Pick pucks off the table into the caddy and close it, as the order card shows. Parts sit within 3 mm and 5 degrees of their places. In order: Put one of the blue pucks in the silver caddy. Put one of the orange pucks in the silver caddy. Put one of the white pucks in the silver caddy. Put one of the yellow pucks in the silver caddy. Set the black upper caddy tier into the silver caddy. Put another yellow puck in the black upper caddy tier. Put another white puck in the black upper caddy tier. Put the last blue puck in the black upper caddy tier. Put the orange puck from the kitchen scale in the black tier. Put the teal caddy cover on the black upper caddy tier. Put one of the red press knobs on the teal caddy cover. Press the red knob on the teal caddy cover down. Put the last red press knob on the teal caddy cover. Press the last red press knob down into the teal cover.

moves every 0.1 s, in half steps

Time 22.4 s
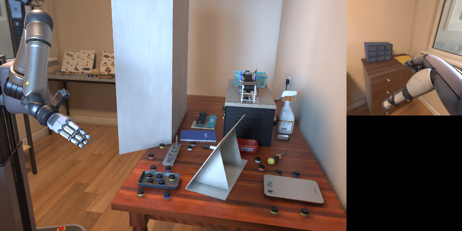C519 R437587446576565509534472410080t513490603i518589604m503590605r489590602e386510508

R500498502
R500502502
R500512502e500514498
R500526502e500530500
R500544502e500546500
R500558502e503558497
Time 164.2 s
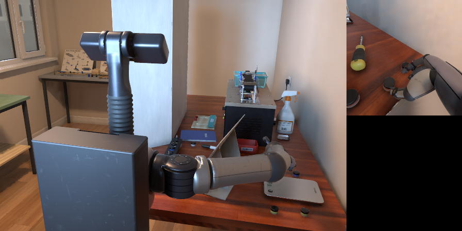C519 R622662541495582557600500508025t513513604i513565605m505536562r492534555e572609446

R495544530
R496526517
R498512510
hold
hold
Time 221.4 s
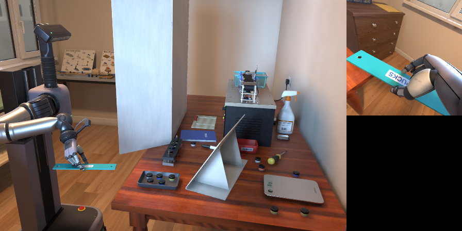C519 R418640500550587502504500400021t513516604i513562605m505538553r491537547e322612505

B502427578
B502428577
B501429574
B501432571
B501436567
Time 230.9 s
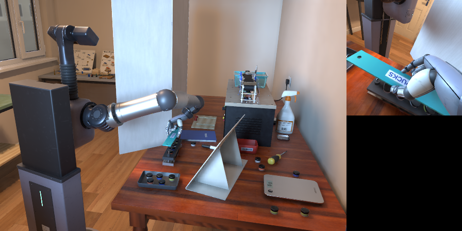C519 R501640582487587452403500525021t513516604i513562605m505538553r491537547e492584540

hold
R499508522500498500500
R499520547500496500500
R500534568499494498500
R498546576499492498500
R498554557
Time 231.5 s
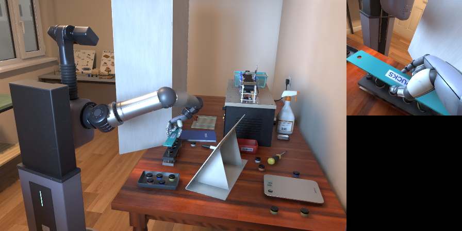C519 R501644590489586451403501523021t513516604i513562605m505538553r491537547e492584550

R498554534500494500500
R497540514
R497522503
hold
R498502500500500498500
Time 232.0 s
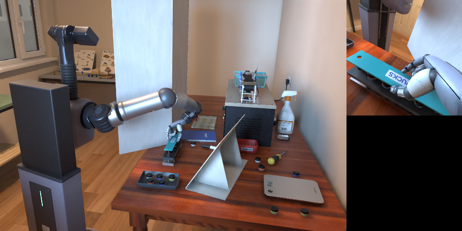C519 R501652594490586450402500520021t513516604i513562605m505538553r491537547e492587557

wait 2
R498498500
R498500500
R497504497
R497506497
R497508497
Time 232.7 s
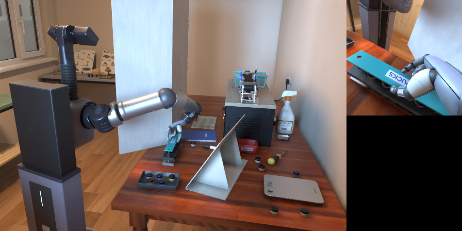C519 R501653594491586450402501520021t513516604i513562605m505538553r491537547e492587557

R498508500
R498508500
R498506501
R498506500
R498508500
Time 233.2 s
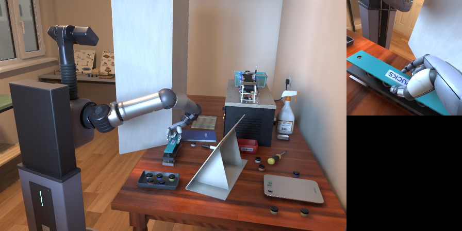C519 R501654594491586450402501520021t513516604i513562605m505538553r491537547e492588557

R498510500
R498512500
R498514501
hold
R498506500
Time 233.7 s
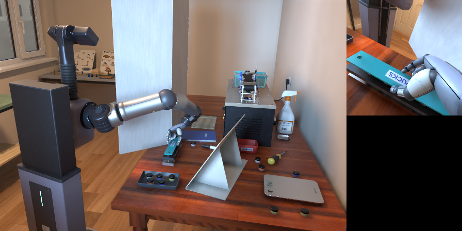C519 R501657594491586450402501520021t513516604i513562605m505538553r491537547e492589558

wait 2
R498500500t501523493i503477493
Rt500506499i501494499
Rt500499500i500501500
Rt500498500i500502500
Rt500497500i500503500
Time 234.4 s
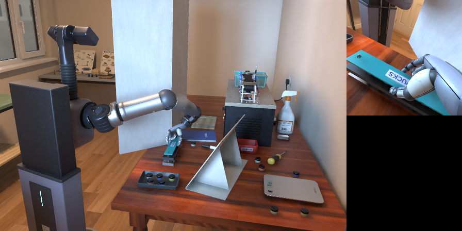C519 R501657594491586450402501520025t513514604i513565605m505538553r491537547e492589558

Rt500494500i500505500m500500501r500500501
Rt500493500i500507500m500499504r500499504
Rt500496500i500504500m500500505r500498505
Rt500499500i500501500m500500505r500498506
Rm500500505
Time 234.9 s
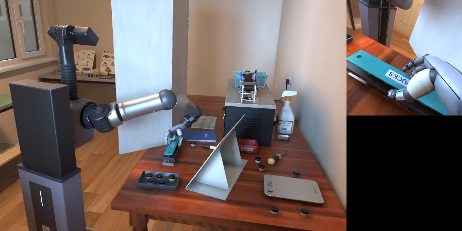C519 R501657594491586450402501520033t513508604i513571605m505537559r492534553e492589558

R498494500t500501500m500499504r500499503
R498484500
R498472500
R498458500m500500501
R498452500502496500500
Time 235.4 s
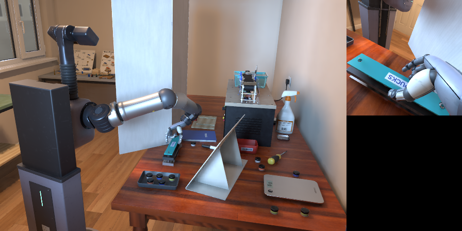C519 R501653594491586450402501520032t513508604i513570605m505536562r492534555e492587557

R499458496507484504500
R502468492515472508500
R504476491520462509500
R505480489522458510500
R506480491524458510500
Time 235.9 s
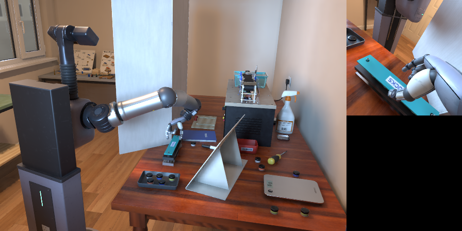C519 R502648593495591459400495500032t513508604i513570605m505537562r492534555e492585555

R506482491527456509500
R508482492527458509500
R508484492527458507500
R508484492527458507500
R508486492529458507500
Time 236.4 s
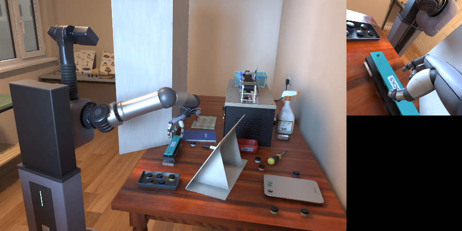C519 R504645591500597475405492471032t513508604i513570605m505537562r492534555e492585551

R510484492530458505500
R512486495530458503500
R512486495529458501500
R512488495529458501500
R513488497529458499500
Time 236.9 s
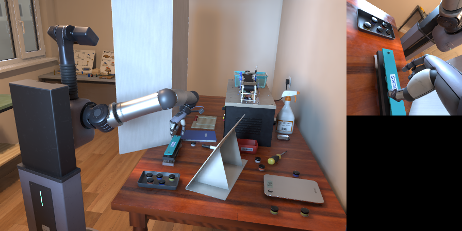C519 R506643591502600495417499445032t513508604i513570605m505537562r492534555e492585545

R513488497532458497500
R513488497530458495500
R513490497530458495500
R513490497529458493500
R515492499527458490500
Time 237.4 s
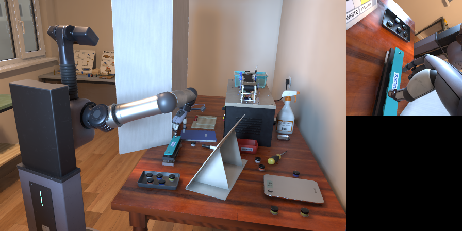C519 R509641591503599516435514425032t513508604i513570605m505537562r492534555e492586538

R515492499528458488500
R513492499526458488500
R513492499526458486500
R512492501525458483500
R512494501523458481500
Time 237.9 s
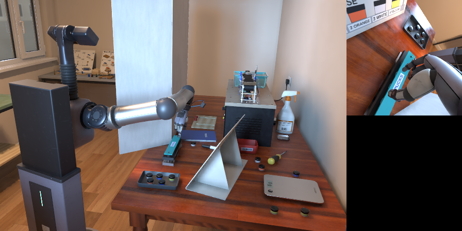C519 R512640592504594534460533414032t513508604i513570605m505537562r492534555e492590530

R512494503519458480500
R512494501518458478500
R512496503516458477500
R512496503514458475500
R512496503513458474500
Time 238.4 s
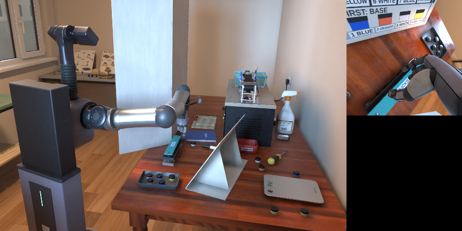C519 R515639592506588546491547412032t513508604i513570605m505537562r492534555e492597524

R510496502511458472500
R510496502509458471500
R510496502508460469500
R509496504506460468500
R507496504504460468500e493540478
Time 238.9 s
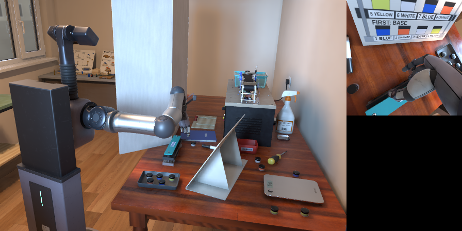C519 R518638593509584554525550417032t513508604i513570605m505537562r492534555e491606520

R505496503502460467500e491532477
R505496503500462467500
R505498503498462465500
R505498503497462464500
R503498503493462463500
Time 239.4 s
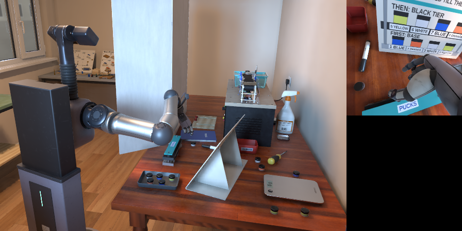C519 R519638594513582556556541428032t513508604i513570605m505537562r492534555e489612516

R501498502493464463500
R501498502490464465500
R501498502490466465500
R500498502488466464500
R500498502486468464500
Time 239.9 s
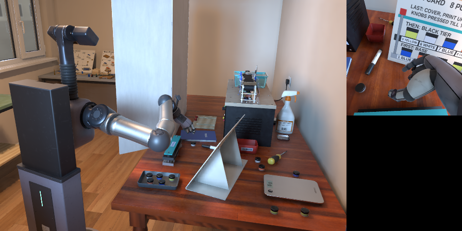C519 R520638594520581555579520442032t513508604i513570605m505537562r492534555e486617512

R498498501486468464500
R498498501487472468500
R498498501490478473500
hold
hold
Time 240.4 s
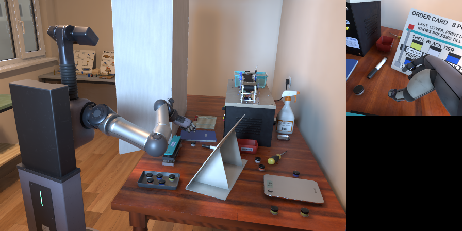C519 R520638594526581553589501454032t513508604i513570605m505537562r492534555e484621509

hold
hold
hold
B500501499
B498503493
B495507482
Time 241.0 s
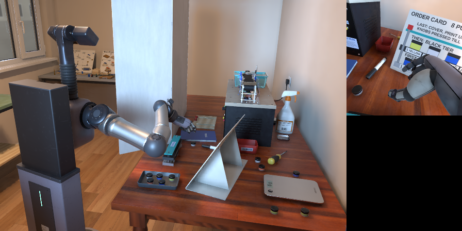C519 R520638592527581552588500453032t513508604i513570605m505537562r492534555e483621508

B491511470
B488516459
B486520449
B484524440
B482527432
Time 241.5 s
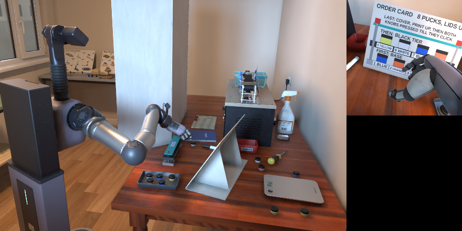C519 R513638566536581547579500438032t513508604i513570605m505537562r492534555e465621491

B480530426
R498498501 B479532421
B478533419
B478533418
B479532419
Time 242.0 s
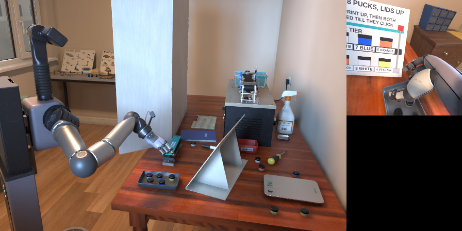C519 R493638527548581534558500418032t513508604i513570605m505537562r492534555e426621469

B480531422
B481529426
B482527432
B484524440
B486520449
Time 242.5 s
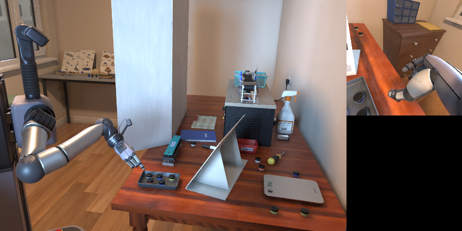C519 R467637499555581521536500407032t513508604i513570605m505537562r492534555e386621460

B488516459
B491512469
B495507481
B498503492
B500505496
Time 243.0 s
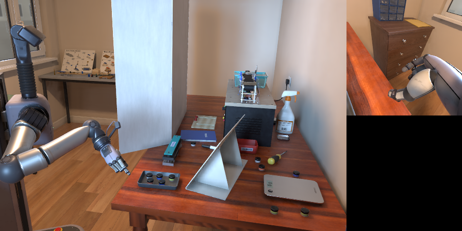C519 R458638491557581517528500404032t513508604i513570605m505537562r492534555e371621459

B502511492
B503519485
B504526479
B506533473
B507540467
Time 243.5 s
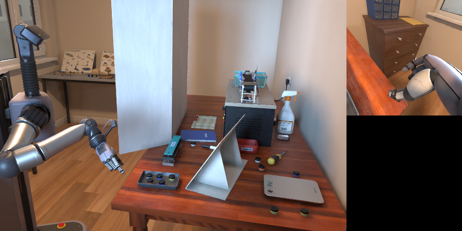C519 R451638495558581513521500402032t513508604i513570605m505537562r492534555e364621467

B508547462
B509553457
B511557453
B512562450
B513565447
